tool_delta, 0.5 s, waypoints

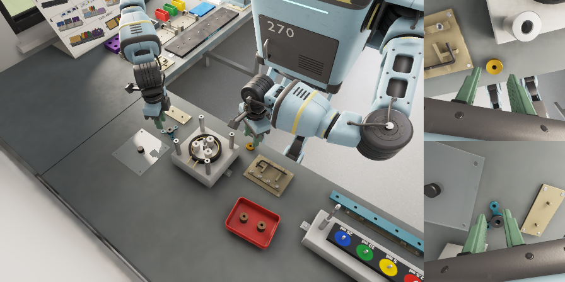R -202 725 629, 0 100 0, 14 0 99, 26. L 106 723 550, 0 100 0, -42 0 91, 42. Base. Camera 781, -3 80 60, 100 3 0

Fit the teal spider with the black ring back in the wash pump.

R500500544500500500500 L500500545500500500500 B500500500
